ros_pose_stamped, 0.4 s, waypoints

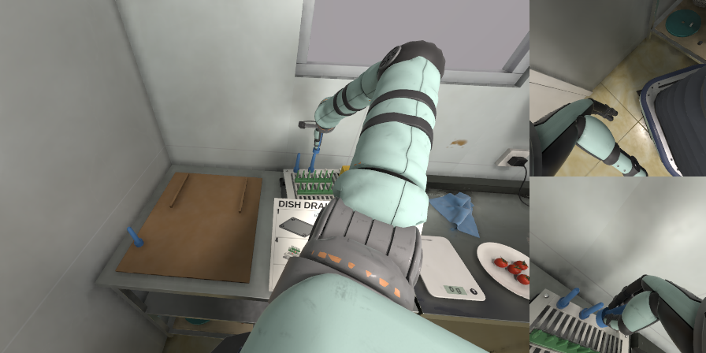R 231 -778 1053, -1 0 -100, 29 -96 0, 8, tips 13 27 104, 17 47 105, 3 49 105. L 86 275 538, -56 -40 -73, -67 -29 68, 81, tips 13 10 103, 18 -89 104, 3 -90 105. Base. Head -58 41. Camera 49 -74 1497, 38 -65 -66, -85 -52 2
right_pose: {position: {x: 0.2310, y: -0.7778, z: 1.0532}, orientation: {x: 0.989, y: 0.148, z: -0.004, w: 0.001}}
right_gripper: {position: 0.0080}
right_thumb: {thumb_x: 0.0135, thumb_y: 0.0273, thumb_z: 0.1043}
right_index: {index_x: 0.0173, index_y: 0.0471, index_z: 0.1048}
right_middle: {middle_x: 0.0029, middle_y: 0.0485, middle_z: 0.1053}
left_pose: {position: {x: 0.0865, y: 0.2751, z: 0.5375}, orientation: {x: 0.790, y: -0.489, z: -0.145, w: 0.341}}
left_gripper: {position: 0.0806}
left_thumb: {thumb_x: 0.0128, thumb_y: 0.0104, thumb_z: 0.1033}
left_index: {index_x: 0.0178, index_y: -0.0890, index_z: 0.1043}
left_middle: {middle_x: 0.0034, middle_y: -0.0895, middle_z: 0.1052}
base: {forward: 0.0000, left: 0.0000, turn_left: 0.000}
head: {pan: -1.019, tilt: 0.709}

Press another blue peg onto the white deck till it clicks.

right_pose: {position: {x: 0.1953, y: -0.8496, z: 1.0025}, orientation: {x: 0.993, y: 0.122, z: -0.008, w: 0.004}}
right_gripper: {position: 0.0000}
right_thumb: {thumb_x: 0.0142, thumb_y: 0.0395, thumb_z: 0.1006}
right_index: {index_x: 0.0169, index_y: 0.0415, index_z: 0.1027}
right_middle: {middle_x: 0.0035, middle_y: 0.0417, middle_z: 0.1024}
left_pose: {position: {x: 0.0865, y: 0.2751, z: 0.5375}, orientation: {x: 0.789, y: -0.489, z: -0.146, w: 0.341}}
left_thumb: {thumb_x: 0.0127, thumb_y: 0.0104, thumb_z: 0.1033}
